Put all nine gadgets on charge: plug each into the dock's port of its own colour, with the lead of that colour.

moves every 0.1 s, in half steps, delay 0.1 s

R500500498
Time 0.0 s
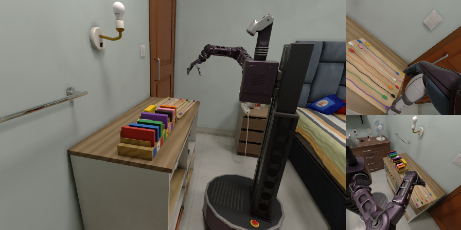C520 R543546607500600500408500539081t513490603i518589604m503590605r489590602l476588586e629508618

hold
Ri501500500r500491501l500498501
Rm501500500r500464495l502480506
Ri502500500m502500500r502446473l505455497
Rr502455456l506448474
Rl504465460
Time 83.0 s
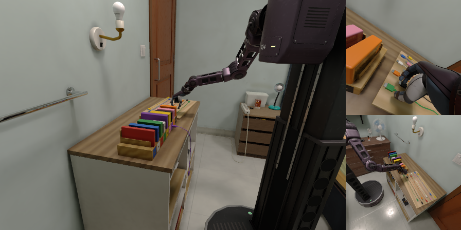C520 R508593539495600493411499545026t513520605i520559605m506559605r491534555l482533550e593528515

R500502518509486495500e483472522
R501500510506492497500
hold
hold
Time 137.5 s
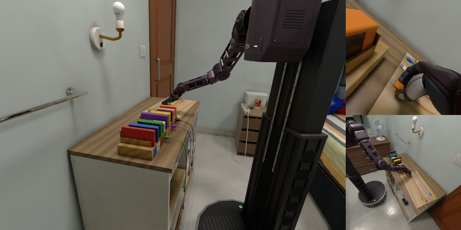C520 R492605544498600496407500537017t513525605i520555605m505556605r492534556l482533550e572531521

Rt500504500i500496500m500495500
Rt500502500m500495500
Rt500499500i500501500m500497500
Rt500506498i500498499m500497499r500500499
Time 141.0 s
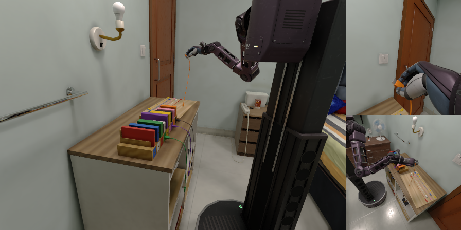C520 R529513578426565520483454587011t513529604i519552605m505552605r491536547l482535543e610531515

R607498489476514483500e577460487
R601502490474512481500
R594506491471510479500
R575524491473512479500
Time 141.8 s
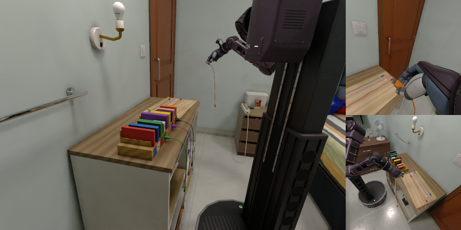C520 R564526575448585505494491599011t513529604i519552605m505552605r491536547l482535543e632520508

R494620485488512485500
R494620481490512487500
R494618481495512489500
R492620481497512490500
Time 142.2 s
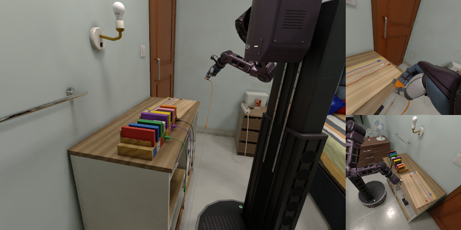C520 R564552572457590501503500600011t513529604i519552605m505552606r491536547l482535543e628529501

R491618479499512490500
R494610481499512490500
R494600483499512490500e460532469
R494574487499512490500e465524480
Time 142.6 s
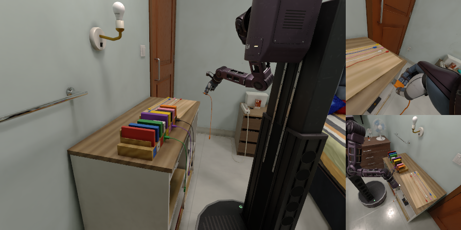C520 R563577568464593503512501599011t513529604i519552605m505552606r491536547l482535543e620538491

R495544491499512490500e470518487
R497520494t501519492m500490495
hold
hold
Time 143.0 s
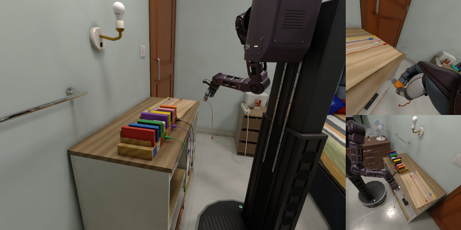C520 R562586567469595505518501598011t512529604i519552605m505552605r491536547l482535543e614542488

R500498498500500498500
hold
R498498498
hold
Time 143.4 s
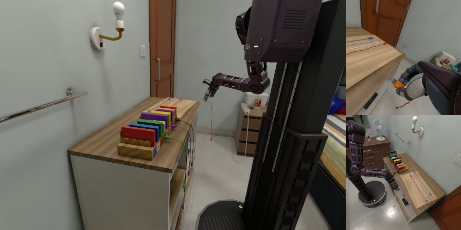C520 R562586567470595505518501598011t512529604i519552605m505552605r491536547l482535543e614542488

hold
hold
hold
hold
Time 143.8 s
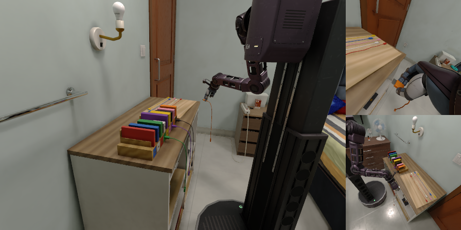C520 R562586567470595505518501598011t512529604i519552605m505552605r491536547l482535543e614542488

B500506504
B499518511
B497533520
B496545527
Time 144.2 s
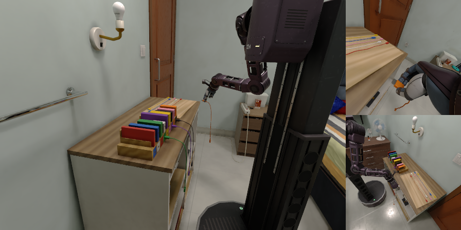C520 R559587559470595503515501599011t512529604i519552605m505552605r491536547l482535543e613542481

B495553533
B494558536
R498500502 B494559537
B495558536
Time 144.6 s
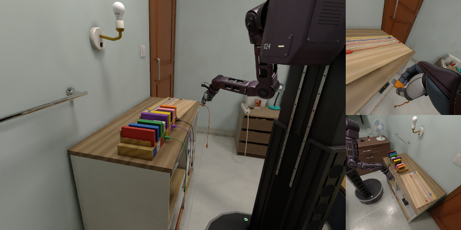C520 R552586532469595501506501600011t512529604i519552605m505552605r491536547l482535543e613542463

B495553533
B496544528
B497533521
B498519512
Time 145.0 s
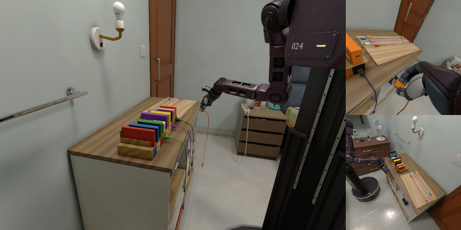C520 R546585505469595498496501600011t512529604i519552605m505552605r491536547l482535543e614542442

R497504504500500500500 B499507504
hold
hold
hold
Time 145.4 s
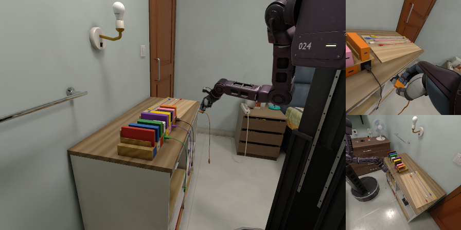C520 R546586502469595498495501600011t512529604i519552605m505552605r491536547l482535543e614542437

hold
hold
hold
hold
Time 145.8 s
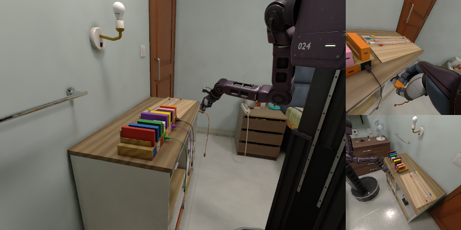C520 R546586502469595498495501600011t512529604i519552605m505552605r491536547l482535543e614542437

hold
hold
hold
hold
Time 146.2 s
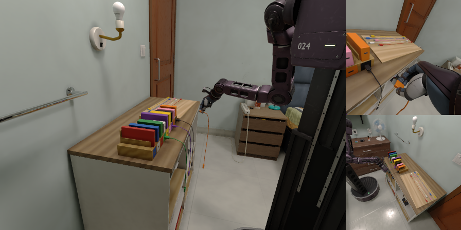C520 R546586502469595498495501600011t512529604i519552605m505552605r491536547l482535543e614542437

hold
hold
hold
hold
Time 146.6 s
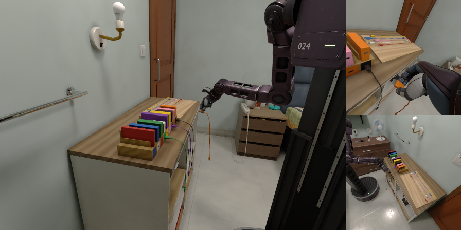C520 R546586502469595498495501600011t512529604i519552605m505552605r491536547l482535543e614542437

hold
Rt503519493i499490497
hold
hold
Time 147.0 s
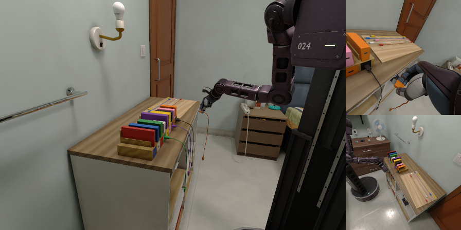C520 R546586502469595498495501600011t513529604i519552605m505552605r491536547l482535543e614542437

hold
hold
hold
hold
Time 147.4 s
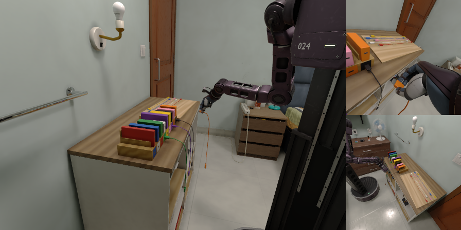C520 R546586502469595498495501600011t513529604i520552605m505552605r491536547l482535543e614542437

hold
hold
hold
hold
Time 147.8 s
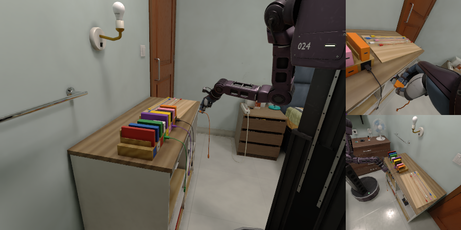C520 R546586502469595498495501600011t513529604i520552605m505552605r491536547l482535543e614542437

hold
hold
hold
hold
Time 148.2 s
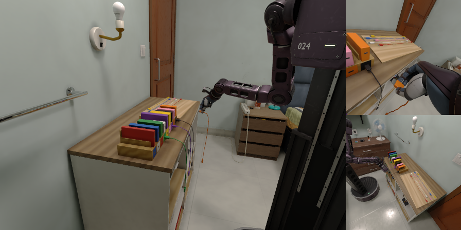C520 R546586502469595498495501600011t513529604i520552605m505552605r491536547l482535543e614542437

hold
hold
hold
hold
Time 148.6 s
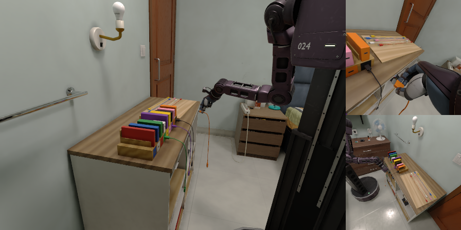C520 R546586502469595498495501600011t513529604i520552605m505552605r491536547l482535543e614542437

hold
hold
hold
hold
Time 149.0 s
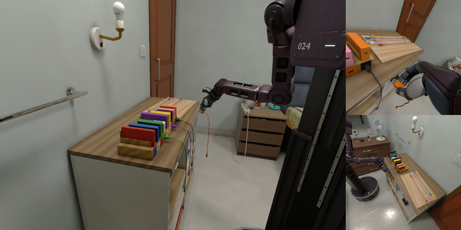C520 R546586502469595498495501600011t513529604i520552605m505552605r491536547l482535543e614542437

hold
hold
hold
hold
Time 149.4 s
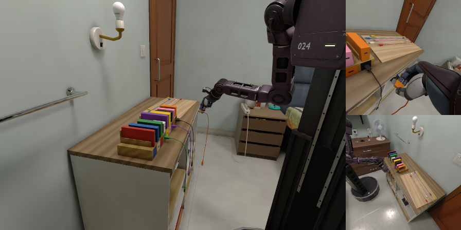C520 R546586502469595498495501600011t513529604i520552605m505552605r491536547l482535543e614542437

R463520490501512490500
R425542483500522480500
R405548477501526476500
R407548479501526476500
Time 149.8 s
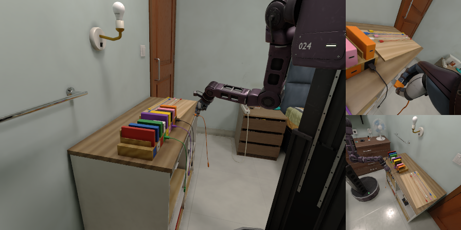C520 R536592500478598500505501600011t513529604i520552605m505552605r491536547l482535543e603546435

R413546480501526478500
R417540482502524480500t501520492
R428528491502516486500
R446516501501508492500
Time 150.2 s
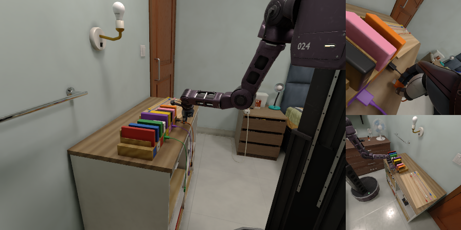C520 R518602496494600504523498597011t513529604i520552605m505552605r491536547l482535543e574547434

R470506502
R486500500
R496498500
R500498500
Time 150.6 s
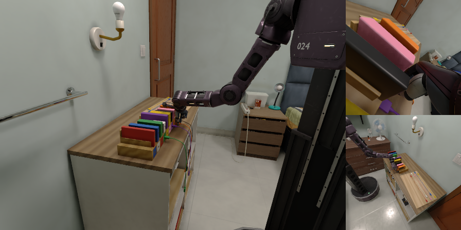C520 R512603497497600504525497597011t512529604i520552605m505552605r491536547l482535543e563543436

hold
hold
hold
hold
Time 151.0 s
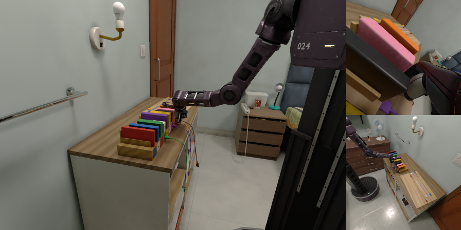C520 R512603497497600504525497597011t513529604i520552605m505552605r491536547l482535543e563543436

hold
R498500498
R494500501
R494498503
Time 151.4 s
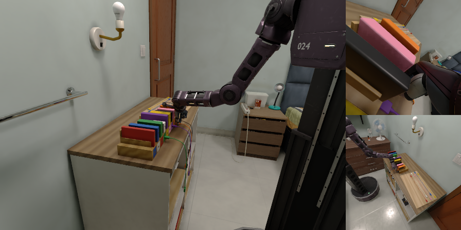C520 R511603497497600504525497597011t512529604i520552605m505552605r491536547l482535543e563543436

R496498500
R496498500
hold
R496496500t504519493
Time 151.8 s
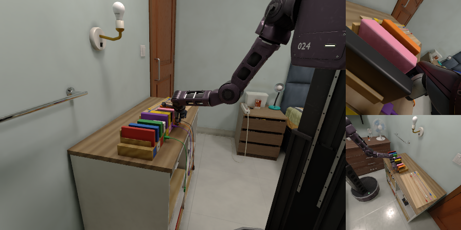C520 R511603498497600504525497597011t511529604i520552605m505552605r491536547l482535543e562542437

R496494500
R496494498
R495498495
R495500493
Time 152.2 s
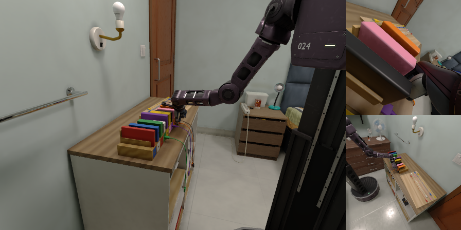C520 R510603498497600504525497597011t512528604i520551605m505552605r491536547l482535543e562542437

R497502492
R498504496
R498504498
R498502502
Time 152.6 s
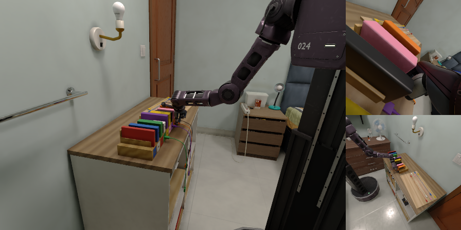C520 R510603497497600504525497597011t513529604i520552605m505552605r491536547l482535543e562542436

R498502504
R498500504
R500498504
hold
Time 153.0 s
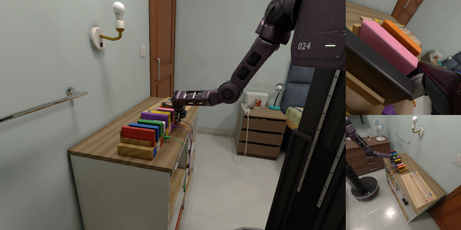C520 R510603498496600504525497597011t511528604i520551605m505552605r491536547l482535543e561542437

hold
R502498500
hold
Rt505520493i499492497
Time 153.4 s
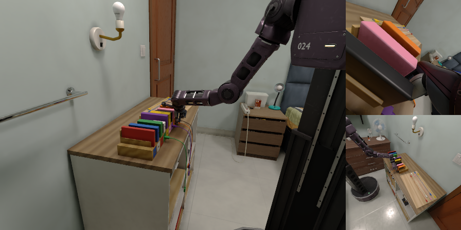C520 R510603499496600504525497597011t511528605i520551605m505552605r491536547l482535543e562542437

hold
hold
Rt506521492
hold
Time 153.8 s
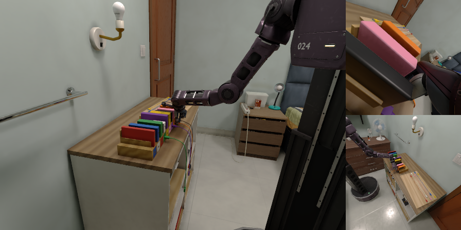C520 R510603499496600504525497597011t512528605i520550605m505552605r491536547l482535543e562542437

Rt506525489i499490496m499488495
R498500496t506528487i498489495m499487494
R497498494t506529487
R493498493
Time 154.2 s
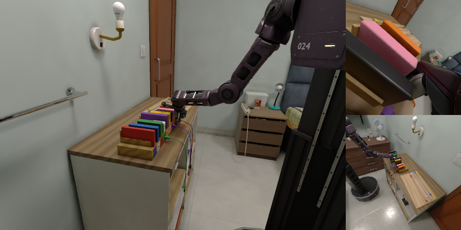C520 R510603498497600504525497597010t512528604i520551605m505552605r491536547l482535543e562542437

R489498493i498488495
R485498496
R482500498
R480500500
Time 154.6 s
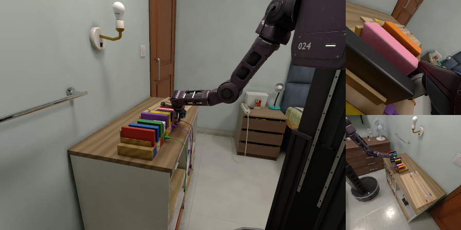C520 R510603498497600504526497597010t512529604i520552605m505552605r491536547l482535543e560542437

R480498498
R484498498
hold
Rt507527487i498486494
hold
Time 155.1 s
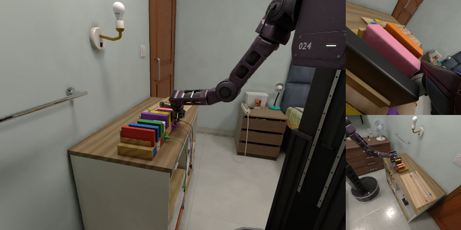C520 R508603498497600504526497597010t512529604i520552605m505552605r491536547l482535543e559541438

hold
R493498495t505519493i498490497m499490496
R499498494t501506498i499497499m500497499
R499500494t499499500i500501500m500501500
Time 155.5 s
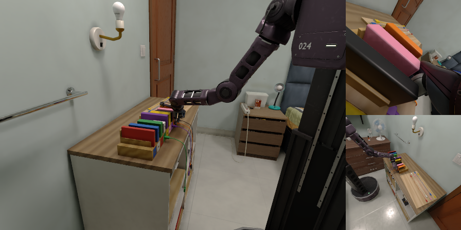C520 R509603498497600504526497597011t513529604i520552605m504552605r491536547l482535543e559541437

R499498494t499496500i500503500m501503500
R503486494t500493500i500505500m500505500
R507474493500496502500t500491500i500507500m500506500r500500501l500499501
R518468496498486502500t500494500i500505500r500498505l501498504e544514501
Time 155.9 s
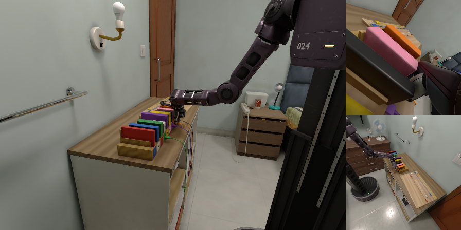C520 R509601497496600504525497597020t512524604i520557605m505557606r491536547l482535543e561542436

R530468500498476504500t500497500i500501500m500501500r500499504l500499503
R536470502499470506500i500498500r500498506l501499505
R540468501499468508500
R538468499499466508500r500499504l501499503
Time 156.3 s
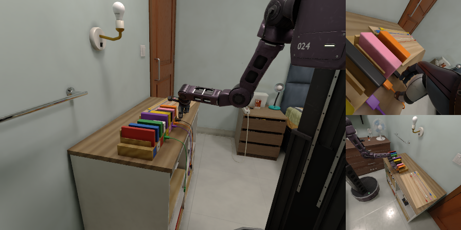C520 R515594498492600502507499600027t512520604i520559605m505559606r491534552l482533547e573546437

R538470499497466506500
R538470501497466506500l500500501
R540470501499466508500l500500501
R538470501499466508500
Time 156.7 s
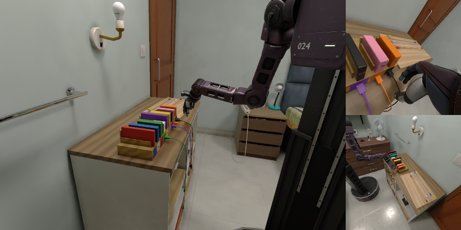C520 R523588498487599498482500598026t512520604i520558605m505559606r491534555l482533549e590546439

R536472500499468506500
R522482499498480504500
hold
hold
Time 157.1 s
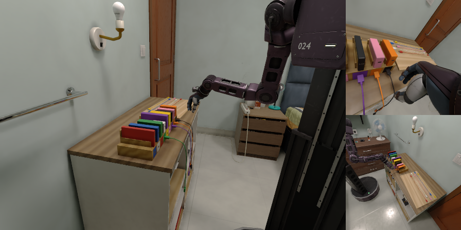C520 R530583498483598494464500593026t512520604i520558605m505559606r491534555l482533550e604543444

R498500498
hold
B500495498
B499487493
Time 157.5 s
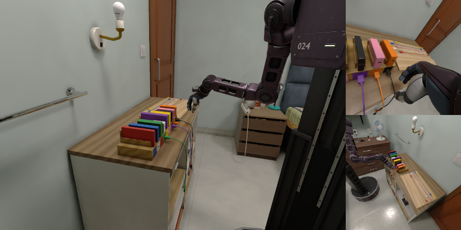C520 R529583498483598494464500593026t512520604i520558605m505559606r491534555l482533550e604543444

B498477489
B497469485
B496461481
B495455477
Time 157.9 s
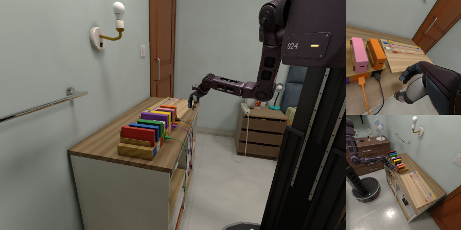C520 R532583512483598495468500595026t512520604i520558605m505559606r491534555l482533550e604543453

B495450475
B495447473
B494445472
B494443471
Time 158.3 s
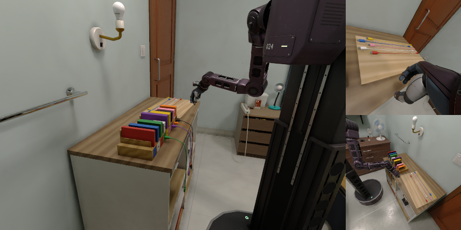C520 R538583540483598496475500597026t512520604i520558605m505559606r491534555l482533550e605543475

B494445472
B494447474
B495452476
B496457478
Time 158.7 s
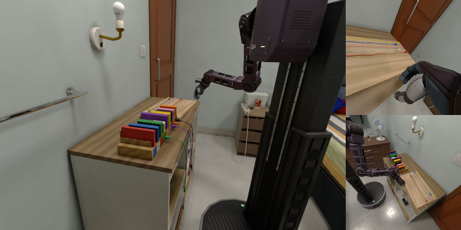C520 R547583570482598497483500599026t512520604i520558605m505559606r491534555l482533550e609543499

B497465482
B497473486
B498481490
B499489495
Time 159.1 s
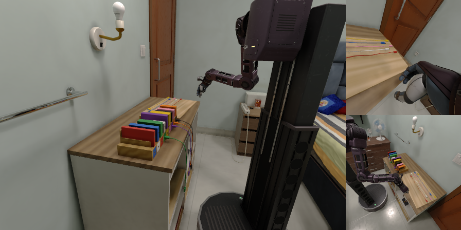C520 R554583588482598498488500599026t512520604i520558605m505559606r491534555l482533550e612543515

hold
hold
hold
hold
